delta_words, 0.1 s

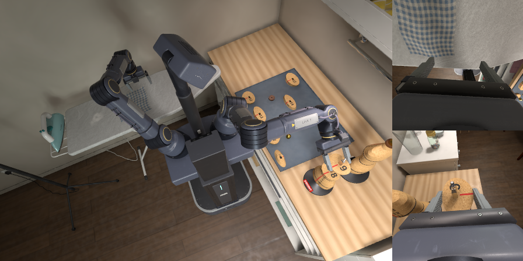R 409 958 289, 26 64 -72, -94 0 -34, 70. L -513 959 829, 0 100 0, 95 0 32, 110. Base. Camera 1260, -17 87 46, 98 19 0

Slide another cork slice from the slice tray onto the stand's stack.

R down 50 tipaway 0 close 5 L right 0 B500500500
